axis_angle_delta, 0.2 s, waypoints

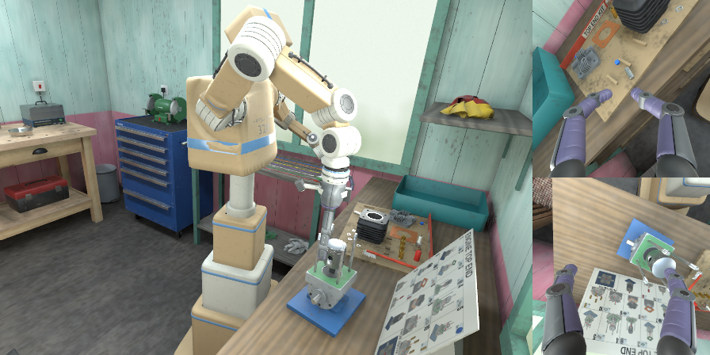R 372 -415 1127, 0 0 -100, 0 100 0, 126, tips 0 -74 146, 0 74 147. L 417 361 947, 66 -39 -64, -73 -52 -44, 27, tips 0 22 146, 0 -21 147. Base. Camera 392 -1073 1519, -24 90 -36, 96 28 6

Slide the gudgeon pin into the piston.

right index: 0.0 0.0 0.0
left position: 1.2 -1.1 -1.2; rotation: -0.80 0.09 0.59 9.2; gripper: 2.7; thumb: 0.0 0.0 0.0; index: 0.0 0.0 0.0
